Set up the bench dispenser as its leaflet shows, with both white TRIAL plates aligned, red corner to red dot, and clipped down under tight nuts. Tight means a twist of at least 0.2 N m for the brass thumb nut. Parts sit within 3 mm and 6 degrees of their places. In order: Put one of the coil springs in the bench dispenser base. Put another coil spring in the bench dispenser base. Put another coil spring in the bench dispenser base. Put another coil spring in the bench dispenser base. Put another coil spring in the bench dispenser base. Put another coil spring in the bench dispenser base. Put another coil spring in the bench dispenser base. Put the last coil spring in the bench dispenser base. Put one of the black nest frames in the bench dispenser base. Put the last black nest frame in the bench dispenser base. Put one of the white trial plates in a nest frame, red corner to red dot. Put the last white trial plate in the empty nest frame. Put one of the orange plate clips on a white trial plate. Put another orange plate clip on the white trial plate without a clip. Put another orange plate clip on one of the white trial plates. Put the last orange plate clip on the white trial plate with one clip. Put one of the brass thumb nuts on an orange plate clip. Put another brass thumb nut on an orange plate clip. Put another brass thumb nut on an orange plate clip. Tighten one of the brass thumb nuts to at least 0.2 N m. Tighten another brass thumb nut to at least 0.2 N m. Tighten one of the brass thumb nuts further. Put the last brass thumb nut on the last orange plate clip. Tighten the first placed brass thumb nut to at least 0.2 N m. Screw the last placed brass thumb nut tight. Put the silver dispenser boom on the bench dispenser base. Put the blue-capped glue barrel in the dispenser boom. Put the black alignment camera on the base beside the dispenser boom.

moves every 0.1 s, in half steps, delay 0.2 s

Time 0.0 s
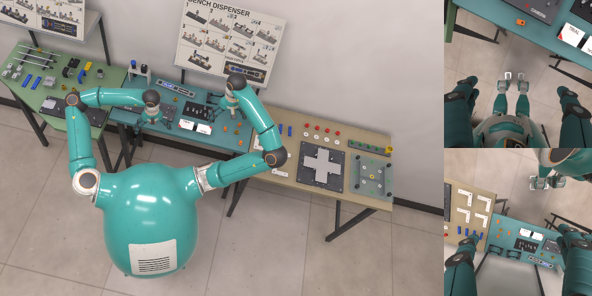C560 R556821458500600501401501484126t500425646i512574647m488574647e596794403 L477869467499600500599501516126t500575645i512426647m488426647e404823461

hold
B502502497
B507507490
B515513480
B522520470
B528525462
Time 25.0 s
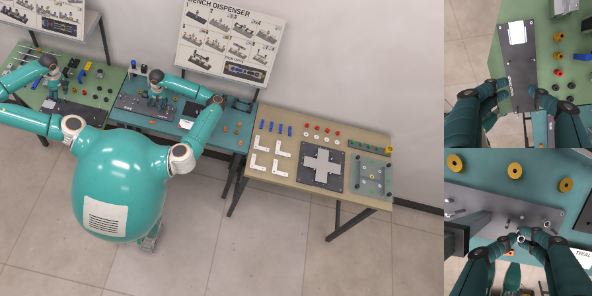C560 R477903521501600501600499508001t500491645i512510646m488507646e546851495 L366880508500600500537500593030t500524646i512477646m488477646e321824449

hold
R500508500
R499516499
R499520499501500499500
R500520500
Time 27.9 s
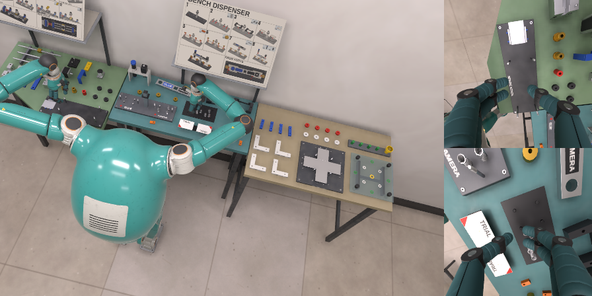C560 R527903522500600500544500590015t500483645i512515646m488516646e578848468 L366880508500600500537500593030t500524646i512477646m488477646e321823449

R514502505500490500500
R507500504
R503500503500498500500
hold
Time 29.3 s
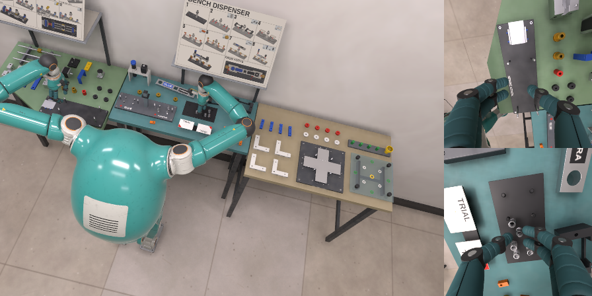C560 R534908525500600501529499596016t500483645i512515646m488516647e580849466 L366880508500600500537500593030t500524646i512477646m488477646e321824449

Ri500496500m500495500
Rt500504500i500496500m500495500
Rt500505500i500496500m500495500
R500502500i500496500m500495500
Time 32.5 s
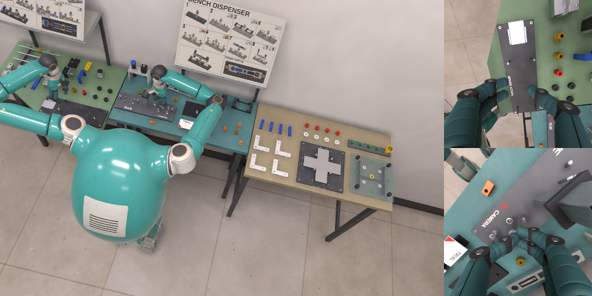C560 R480902528500600501439500579000t500494644i512505645m488504645e546851494 L366880508500600500537500593030t500524646i512477646m488477646e321824449

R500500500500500500500
Rt500501500i500501500m500499500
Rt500500501m500499500
Rt500496501i500505501m500505501
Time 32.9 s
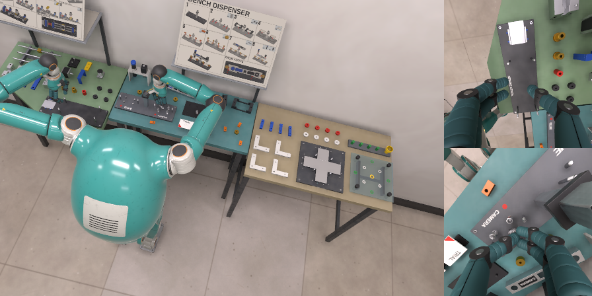C560 R480902528500600501438500578000t500494644i512506645m488504646e546851494 L366880508500600500537500593030t500524646i512477646m488477646e321824449

Rt500487501i500512501m500513501
Rt500482501i500517501m500518501
Rt500485500m500516500
hold
hold
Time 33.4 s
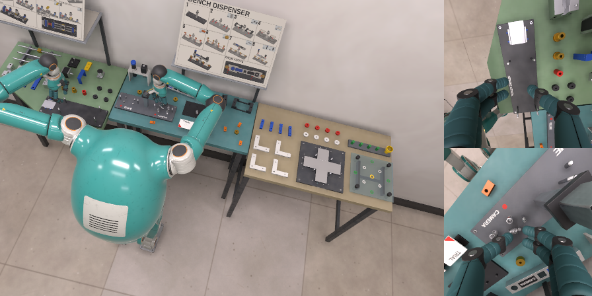C560 R480902528500600501438500578020t500480646i512518646m488517647e546851494 L366880508500600500537500593030t500524646i512477646m488477646e321824449

hold
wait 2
R492506503506500505500
R485510505512500511500
R486514504510500509500
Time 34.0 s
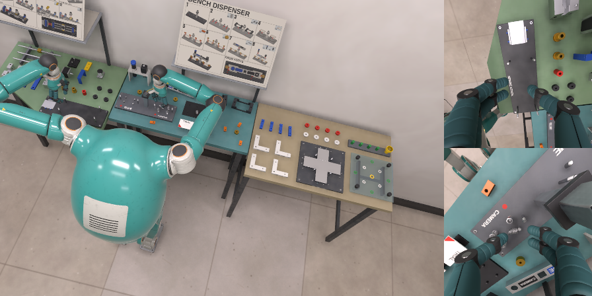C560 R480902528500600501438500578032t500475645i512524647m488524646e546851494 L366880508500600500537500593030t500524646i512477646m488477646e321824449

R492518503507500507500
R495522503
R497520500
R500516500
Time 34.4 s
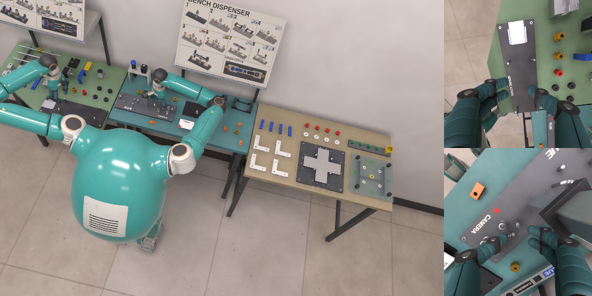C560 R477905529494599508438490578032t500475645i512524647m488524646e548854493 L366880508500600500537500593030t500524646i512477646m488477646e321824449

R504512501
R509506505
R512502508
R512500508
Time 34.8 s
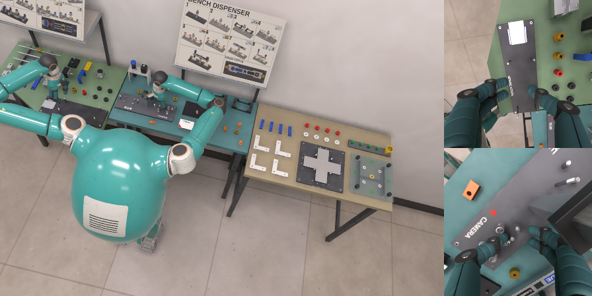C560 R477909529494599509438489578032t500475645i512524647m488524646e549856493 L366880508500600500537500593030t500524646i512477646m488477646e321824449

R510500509
R512500511
R512498508
R506494502
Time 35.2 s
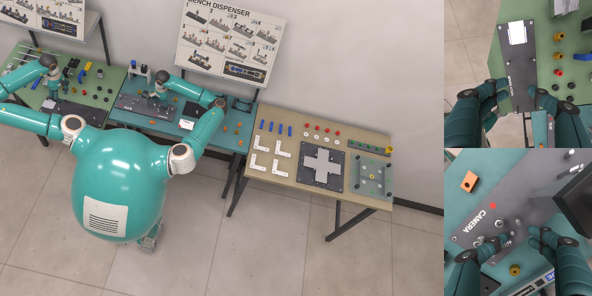C560 R480909531494599509438489578032t500475645i512524647m488524646e550856492 L366880508500600500537500593030t500524646i512477646m488477646e321824449

R500488500
R499480499
R499474499500504500500
R501476499497518500500t500504499i500497499m500498499
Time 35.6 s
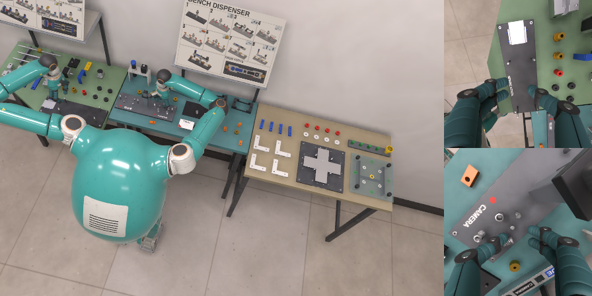C560 R481908532494599509438489578032t500475645i512524647m488524646e551855492 L366880508500600500537500593030t500524646i512477646m488477646e321824449

R504482498494536500500t500503500i500497500m500497500
R508492499490562499500t500504499i500497499
R510498498489582498500t500509497i500492498m500493498
R510502495490584496500t500501500i500499500m500500501
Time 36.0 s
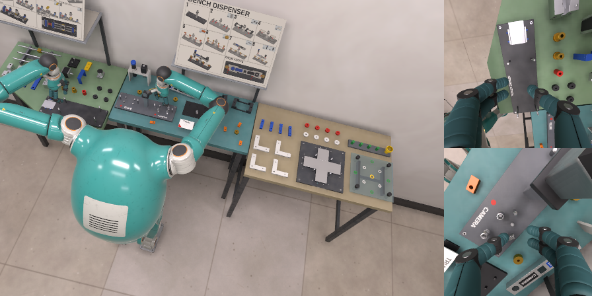C560 R481903531494600507450491586028t500477645i512522646m488523646e550853492 L366880508500600500537500593030t500524646i512477646m488477646e321824449

R510502498491574495500t500506499i500495499m500495499
R507502498494554498500t500497502i500502501m500500501
R504502498497536497500t500503500i500497500m500497499
R503502500499520499500t500497502i500502502m500501501
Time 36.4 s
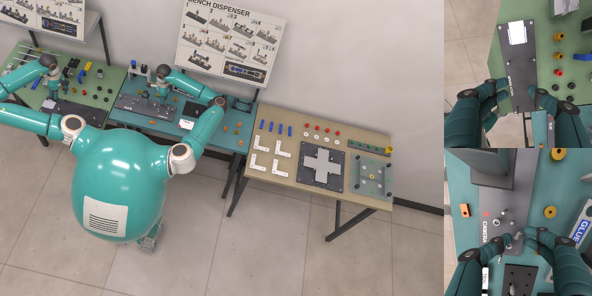C560 R484903531499600502507499600020t500482644i512518645m488520646e549853493 L366880508500600500537500593030t500524646i512477646m488477646e321824449

R500500500500510500500i500502501
R500500500500506500500t500497501
hold
hold
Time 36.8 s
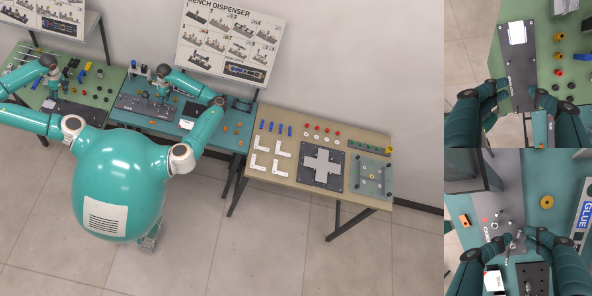C560 R484903531500600500527500596021t500481646i512519647m488519647e549853493 L366880508500600500537500593030t500524646i512477646m488477646e321824449

hold
hold
R503510503500498500500
R503520505500496500500
R502524504500496500500
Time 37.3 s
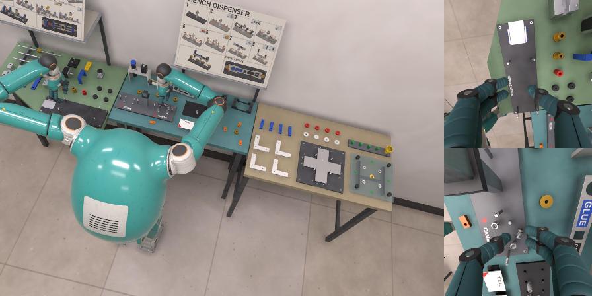C560 R484903531500600500527500596023t500480646i512519647m488519647e549853493 L366880508500600500537500593030t500524646i512477646m488477646e321824449

R500524503
R500522503500498500500
R500516500t500505500i500496500m500496500
R500508500i500495500m500495500
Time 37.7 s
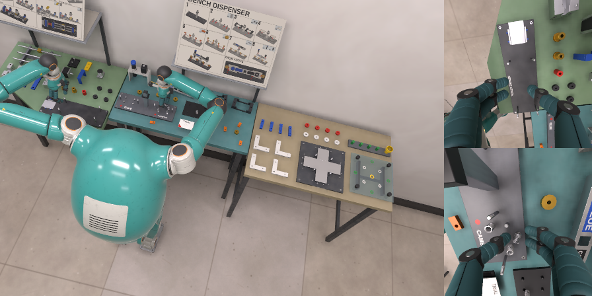C560 R485909532500600500525500597023t500480646i512519647m488519647e549855493 L366880508500600500537500593030t500524646i512477646m488477646e321824449

Rt500505500i500495500m500495500
Rt500505500i500495500m500495500
Rt500505500i500495500m500498500
Rt500505500i500495500m500500499
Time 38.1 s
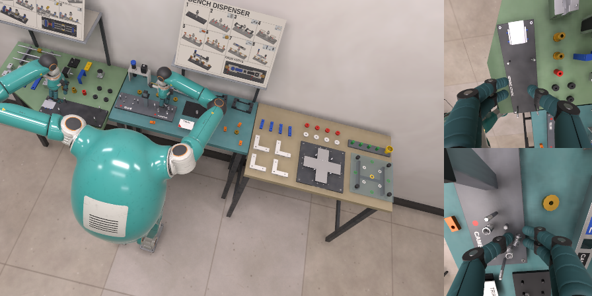C560 R485910532500600500524500597013t500484646i512515647m488515647e549856493 L366880508500600500537500593030t500524646i512477646m488477646e321824449

Rt500505500i500499500
Rt500505500i500500499
Rt500505500
Rt500502498i500494498m500498499
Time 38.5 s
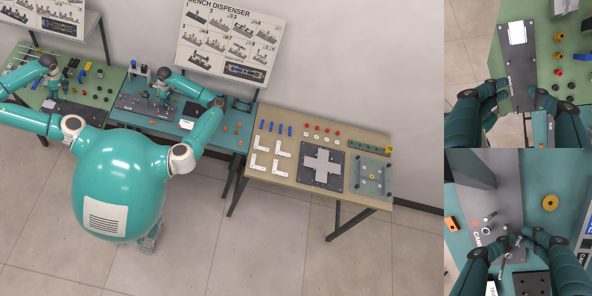C560 R485910532500600500524500597007t500490646i512514648m488515646e549856493 L366880508500600500537500593030t500524646i512477646m488477646e321824449

Rm500496499
hold
R500500500t500501500
R500488500
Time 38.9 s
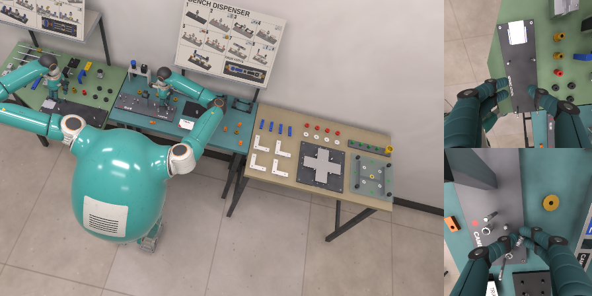C560 R485910532500600500524500597003t500492645i512509646m488515646e549856493 L366880508500600500537500593030t500524646i512477646m488477646e321824449

R500476500t500502500
R504476504503500503500
R515482508508498509500
R528488511520498526500
